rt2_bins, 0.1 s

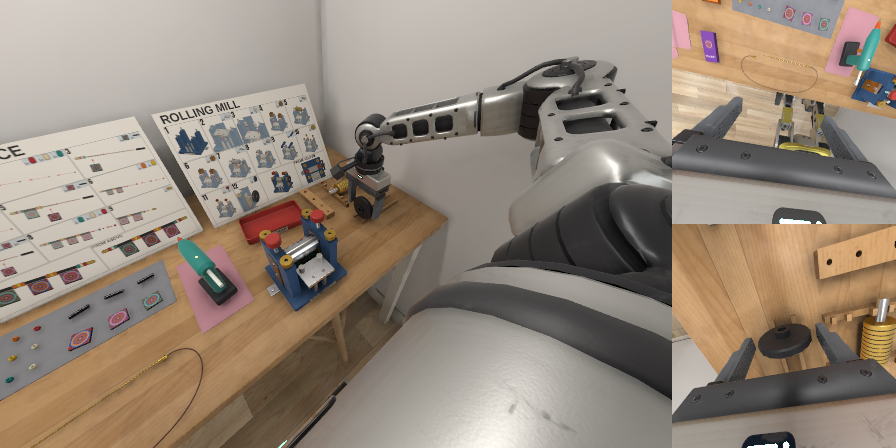R 414 -415 47, -1 1 -100, 100 -2 -1, 85. L 342 207 351, 0 0 -100, 0 -100 0, 110. Base. Head -40 46. Camera 102 -52 464, 53 -45 -72, -64 -77 0

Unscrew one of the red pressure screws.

0 127 131 142 127 127 95 58 128 128 128 128 128 128 0 128 128 128 128 128
